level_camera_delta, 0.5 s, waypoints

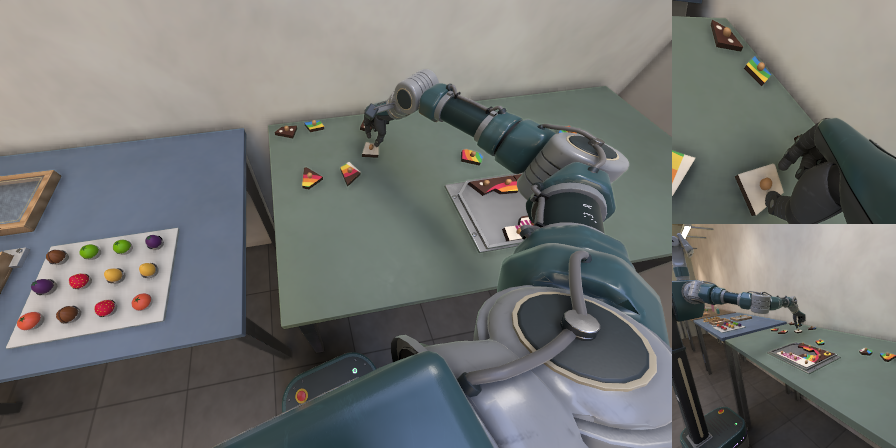R 109 519 618, 0 100 0, -48 0 88, 14, tips 15 26 124, 15 68 126, 7 43 74, -10 40 66, -21 39 60. Base. Head -22 58. Camera 570, 0 85 52, 100 0 0

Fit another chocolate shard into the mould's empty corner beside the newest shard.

R498511498500499500501t500501500i500498499m500500500r500500500l500500499 B500500500
